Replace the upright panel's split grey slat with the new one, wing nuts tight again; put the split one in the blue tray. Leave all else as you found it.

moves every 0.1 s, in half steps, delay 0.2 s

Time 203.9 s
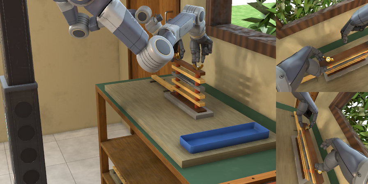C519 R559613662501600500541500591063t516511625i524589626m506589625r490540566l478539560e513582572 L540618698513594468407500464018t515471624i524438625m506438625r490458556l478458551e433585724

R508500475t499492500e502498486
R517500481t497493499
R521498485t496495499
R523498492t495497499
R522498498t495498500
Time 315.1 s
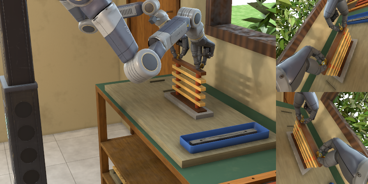C519 R560613650502600501556498583009t515533624i524559625m506554625r490543556l478542551e503590568 L543613692504600502403503525010t515467625i524441625m506444626r490457556l478458550e444579725

Rt500493500i500508500m500513500r500498504l500499504 Lt500507500i500493500m500490500r500502503l500502504
Rt500496500i500506500m500510500l500499503 Lt500505500m500492500r500503504l500501503
Rr500498507l501498506 Lt500503500r500501505l501502506
Rr500500504l500499502 Lr500501503l501501502
Rr500500504l500500502 Ll501502503
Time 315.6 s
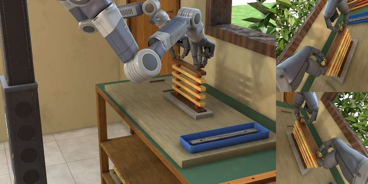C519 R559613650502600501556498583025t514526625i524566625m506566625r490542559l478541553e503590568 L543613692504600502403503525025t515473625i524434625m506434626r490459558l478460553e445579725

Rr500500502l500500502 Lr500500502l501501503
Rr500500502 Lr500500502
Rr500500502 Lr500500502
Rl500500502 Lr500500502l500500501
R498494499r500499501 L498496499r500500502l500500501
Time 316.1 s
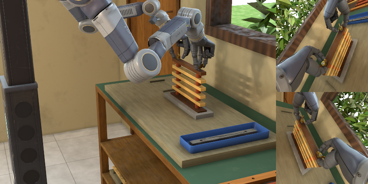C519 R560613650502600501556498583026t515526624i524567625m506568625r490541564l478540558e503590568 L543613692504600502403503525027t515474625i524433625m506432626r490459563l479461558e444579725

R499478497r500499501 L499476497r500500502
R500462494500502500500t500496500i499504500m500504500l501499501 L502458494498502499500t500503500i500496500m500497500e518476514
R500468489505510504500 L512460488498514504500t500512500i500488500m500488500e531466513
R502484486511522509500 L521474481498524506500t500520500i500480500m500480500e543466505
R504496484512528512500i500501500 L521484481498520504500t500518500i500482500m500482500
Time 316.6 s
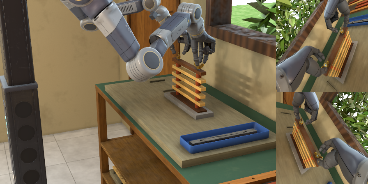C519 R560608649502600502557498582030t514525625i524569625m506570625r490540566l478539560e505589568 L544607692504600501404503526030t515475625i524431625m506431626r490460566l479461559e446577727

R505500483512530512500 L512490486499514502500
R506500481514530512500 L506494492499508502500
R503502482514530512500 L502496496499504502500
R503504482514530512500 L499498497
R504504480514530512500
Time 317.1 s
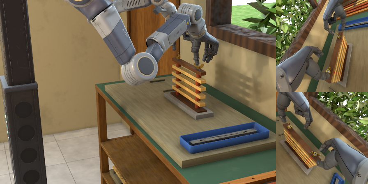C519 R561607645493599515577496564034t514522624i523571625m506572625r490540566l479539560e500592567 L548604688500600500408500540069t515495625i524411625m506411626r490460566l479461559e454571727

R504504480512530512500
R502504484511526511500
R501502487508520508500
R499500491505512504500
R500498496504506502500 L498498499
